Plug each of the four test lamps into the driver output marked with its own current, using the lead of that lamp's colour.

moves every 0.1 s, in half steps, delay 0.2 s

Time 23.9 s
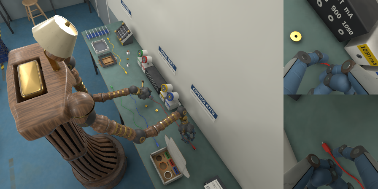C553 R593899430530580448461560570000t500519650i519500679m500476610r481500679e486830408 L513901553551576540559435548000t500481649i520499679m500524610r480500679e374858513

Rt500505496 L506496491495462505500t500495495
Rt500505495 L504496493497462505500t500495496i500501500
Rt500506492 L504496491499462504500t500495496
L504496491500462502500
L506496491502462500500t500494492
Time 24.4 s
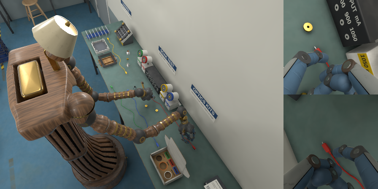C553 R593899430530580448461560569000t500518651i519500679m500477611r481500679e486830408 L514900551533579551542439567000t500482651i520500679m500524611r480500679e388855516

L506498493502464500500e563480495
L504498493502464500500
L502496490500462500500
Rt500505495 L503496495498462500500
Rt500505495 L501498494494464499500
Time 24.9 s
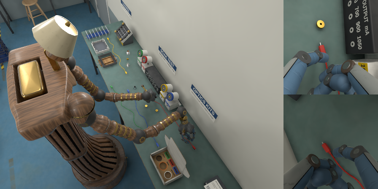C553 R593899430530580448461560570000t500519650i519500679m500476610r481500679e486830408 L515900548513578561516438577000t500481649i520500679m500524610r480500679e403850515

Rt500505496 L501498494492464500500t500495495
Rt500505496 L501498494494462500500t500495495
Rt500505495 L501498494496462501500t500495496
Rt500506492 L501498494496462501500t500495496
L501496494498462501500
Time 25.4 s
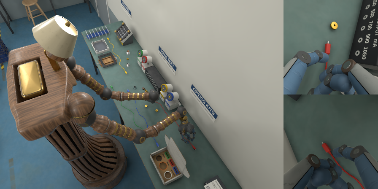C553 R593899430530580448461560570000t500518652i519500679m500477611r481500679e486830408 L516900546489581558484441579000t500482651i520500679m500524610r480500679e418842514

L499496496500464502500t500494492
L501498496502464500500
L501500496502466500500
L499498496501476502500
Rt500505495 L497496497501486502500
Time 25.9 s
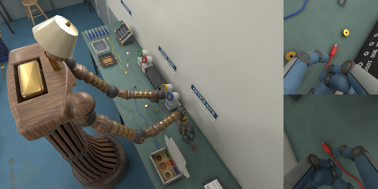C553 R593899430530580448461560570000t500519650i519500679m500476610r481500679e486830408 L516900545471580552460441570000t500481649i520500679m500524610r480500679e433832513

Rt500505495 L496496499500494500500
Rt500505496 Lt500495495
Rt500505496 L498498501t500495495
Rt500505495 Lt500495496
R498498500t500506492 L498500501t500495496
